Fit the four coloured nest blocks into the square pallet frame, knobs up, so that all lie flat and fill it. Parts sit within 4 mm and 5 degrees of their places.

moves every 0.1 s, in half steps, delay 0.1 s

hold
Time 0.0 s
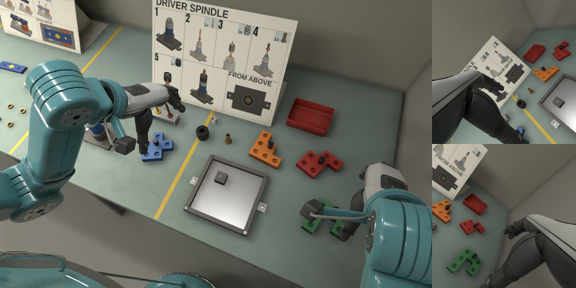C560 R552618285500600500554500584096t515488623i524605624m506606625e530615209 L465615325500600500446500416096t515512623i521394624m504394625e404619294

hold
Ri501500500
Ri502500500m501500500
Rm502500500
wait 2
Ri501500500
hold
Ri500498501
R502510504500504500500t500505501i500491501m500494500
R507528511500512500500t500511501i500486501m500488500
R510548516500520500500t500511501i500488500m500488500
R514562521500526500500t500513500i500490500m500488500
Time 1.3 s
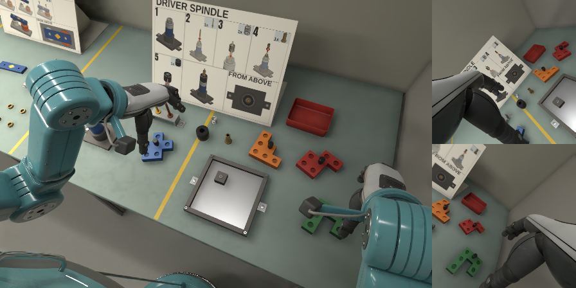C560 R553624287500600500561500579081t515498624i524592626m506596625e528617209 L465615325500600500446500416096t515512623i521394624m504394625e404619294

R517574524500532500500t500512500i500489500m500488500
R519580528500536500500t500512500i500489500m501488500
R520584529501536498500t500512500i500489500m501488500
R519586528501536498500t500511500i500488500m500488500e472508522
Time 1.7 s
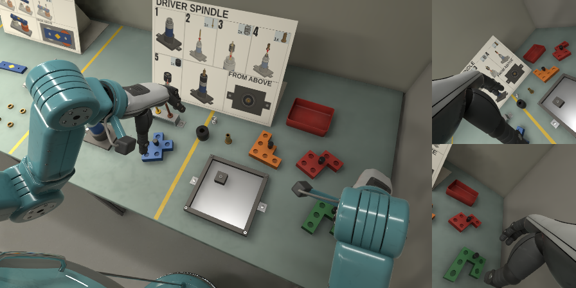C560 R557638292499600500577501564056t515510624i524580626m506583625e521620212 L465615325500600500446500416096t515512623i521394624m504394625e404619294

R516582525501534498500t500510500i500495500m500489500e491500518
R514572521501530498500t500508500i500495500m500495500e500494516
R512558514501524498500t500503500m500496500e507492513
R507542508500518500500t500503500e505494509
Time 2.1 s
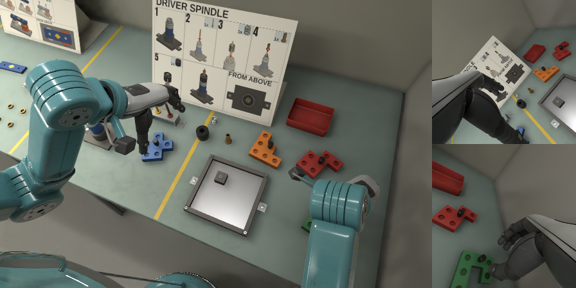C560 R560655297500600500589500545035t515522624i524572626m507572625e520619216 L465615325500600500446500416096t515512623i521394624m504394625e404619294

R503526503500512500500t500503499i500497499m500496499
Rt500502500i500499500m500499500
hold
Rm500501500
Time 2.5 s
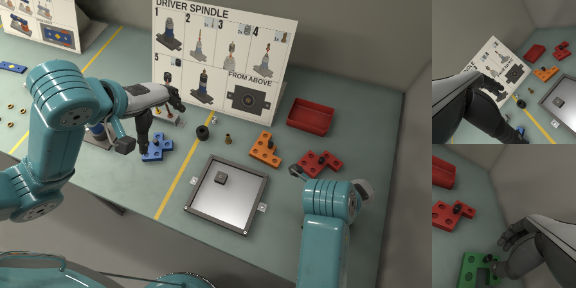C560 R561659297500600500592500538030t515524624i524570626m507569625e520619217 L465615325500600500446500416096t515512623i521394624m504394625e404619294

Rm500501500
R502510501
R500526503
R500538503
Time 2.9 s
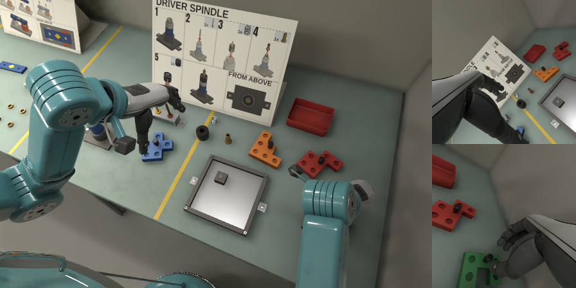C560 R561663298500600500592500538030t515524624i524570626m507570625e520619217 L465615325500600500446500416096t515512623i521394624m504394625e404619294

R499544502e501500498
R500538500e509498495
R503528500501500498500e511496496
R500516500e507498498
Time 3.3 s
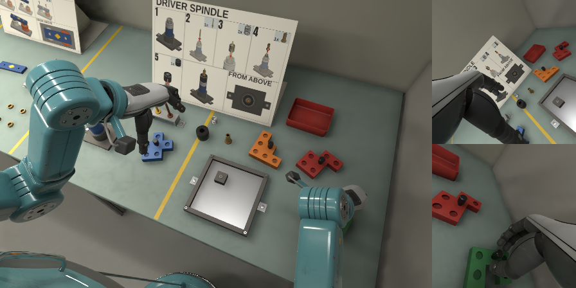C560 R561670298500600500592500538030t515524624i524570626m507570625e521618216 L465615325500600500446500416096t515512623i521394624m504394625e404619294

hold
hold
Rt500501500i500498500
Rt500505500i500494500m500495500
Rt500505500i500494500
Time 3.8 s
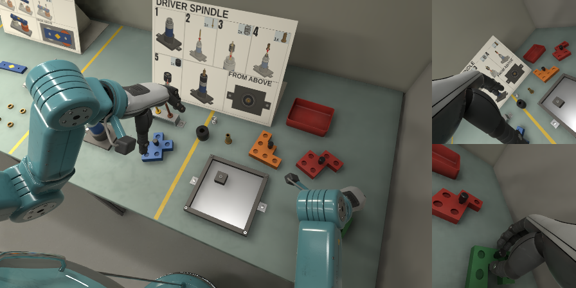C560 R561671298500600500592500538025t515527624i524566626m507567625e521618216 L465615325500600500446500416096t515512623i521394624m504394625e404619294

Rt500505500i500494500m500495500
Rt500505500i500494500m500495500
Rt500504500i500494500m500495500
Rt500504500i500493500m500495500
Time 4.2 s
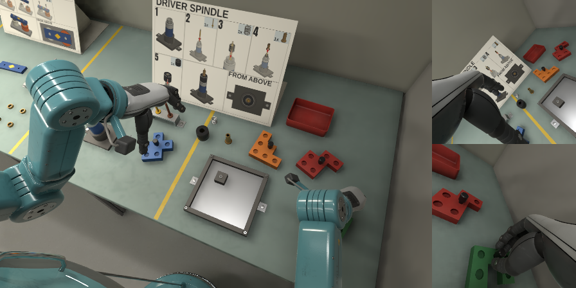C560 R561671298500600500592500538014t515532625i524560626m507562625e521618216 L465615325500600500446500416096t515512623i521394624m504394625e404619294

Rt500505500i500493500m500495500
Rt500505500i500498499m500495500
Rt500502500i500496499m500499500
Rt500507497i499494498m500497498
Rt501513495i498491497m499495497
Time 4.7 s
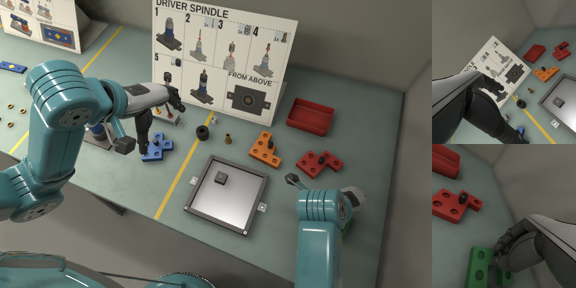C560 R561670298500600500592500538009t515533625i525556626m507559626e521618216 L465615325500600500446500416096t515512623i521394624m504394625e404619294

Ri498493497
Ri498493498
R500496500i498493498m500495498
R500488500
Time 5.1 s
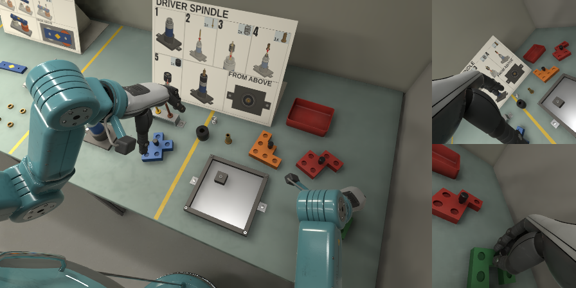C560 R561670298500600500592500538007t515535624i524555626m506558625e521618216 L465615325500600500446500416096t515512623i521394624m504394625e404619294

R502474501t502513496i498492497
R502458501m500494497
R500448500
R500446500t502515495i498492497m500493497
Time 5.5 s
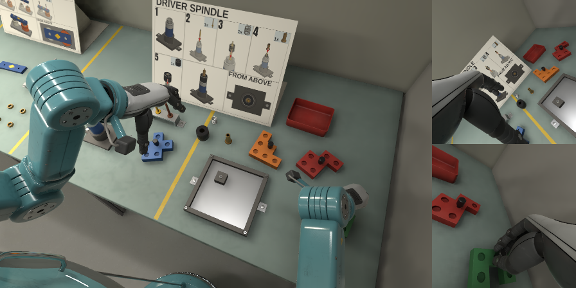C560 R561663298500600501592499538006t515534624i524554626m506558625e522618216 L465615325500600500446500416096t515512623i521394624m504394625e404619294

R500454500t503517495i498491497
R500466500
R500480500
hold
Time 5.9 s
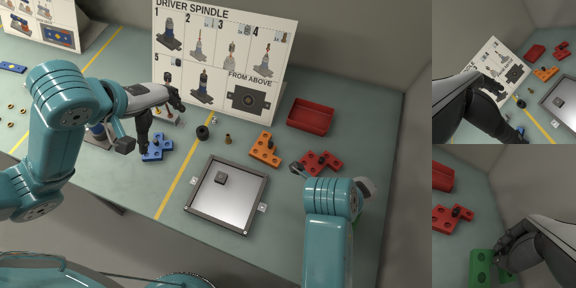C560 R561656298500600501592499538006t515535624i525554626m507558625e523617216 L465615325500600500446500416096t515512623i521394624m504394625e404619294

hold
R499498502
R496484499
R487466494
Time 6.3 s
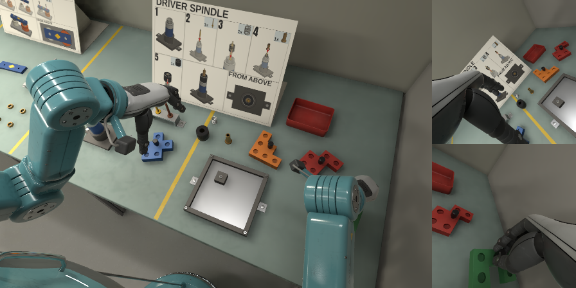C560 R561655298500600500592500538006t515535624i525554626m507558625e523617216 L465615325500600500446500416096t515512623i521394624m504394625e404619294

R472458487499502502500
R457456481499504502500
R449460477500504500500
R450470476
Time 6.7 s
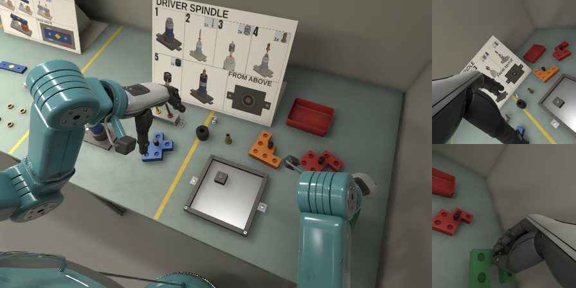C560 R554646295500600501593500537006t515535624i525554626m507558625e521619215 L465615325500600500446500416096t515512623i521394624m504394625e404619294

R459478480500502500500e492506491
R470486486497502500500
R485494493
Rt504516494i497491496
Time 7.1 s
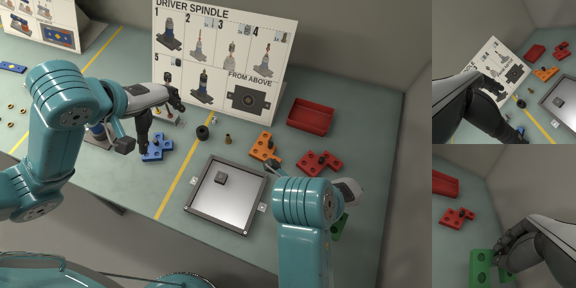C560 R546642291500600500593500536006t515535624i525554626m507558625e520620213 L465615325500600500446500416096t515512623i521394624m504394625e404619294

R500498500
hold
hold
hold
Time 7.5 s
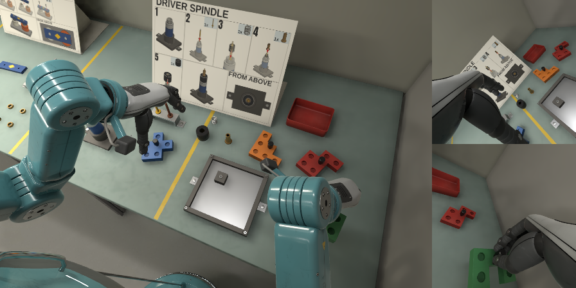C560 R546642291500600500594500535006t515535624i524555626m507558625e520620213 L465615325500600500446500416096t515512623i521394624m504394625e404619294

B502503502
B508511507
B517522513
B525533519
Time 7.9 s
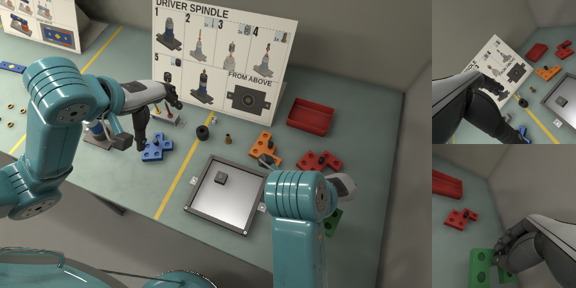C560 R543642298500600500593500537006t515535624i524555626m507558625e518620221 L461614330500600500448500415096t515512623i521394624m504394625e400619298

B531541524
B534546527
B535546528
B533543526
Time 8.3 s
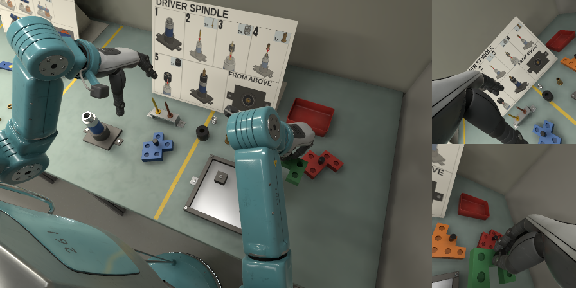C560 R527642330500600500589500545006t515535624i524555626m507558625e509620250 L443615355500600500455500411096t515512623i521394624m504394625e385619318

B528538523
B522530518
B514519511
R502500494502500501500
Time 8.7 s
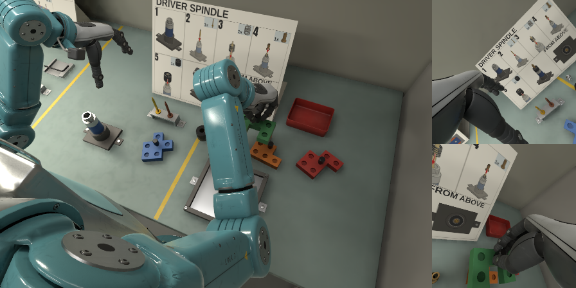C560 R514642352501600499587500550006t515535624i524555626m507558625e501620270 L428615373500600500460500408096t515512623i521394624m504394625e373619331

R504500495
hold
R500498500
hold
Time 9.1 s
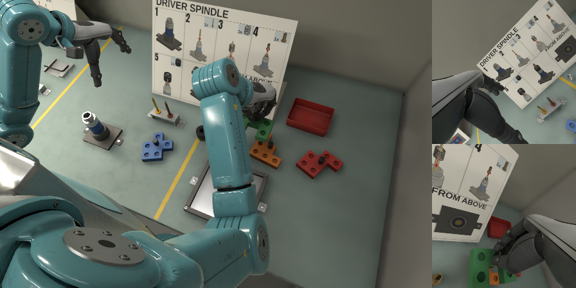C560 R515642350500600500587500550006t515535624i524555626m507558625e501620270 L430615371500600500460500409096t515512623i521394624m504394625e374619331

hold
hold
hold
hold
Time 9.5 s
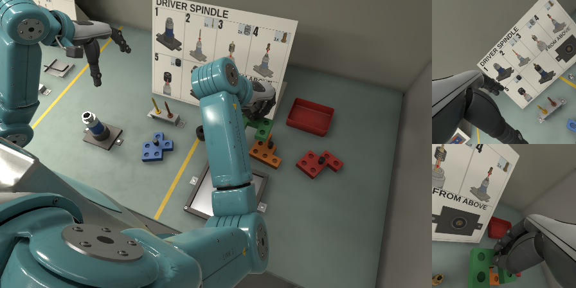C560 R515642350500600500587500550006t515535624i524555626m507558625e501620270 L429615371500600500460500409096t515512623i521394624m504394625e374619331

R486502489
R471506472
R459510459500498500500
R449514452
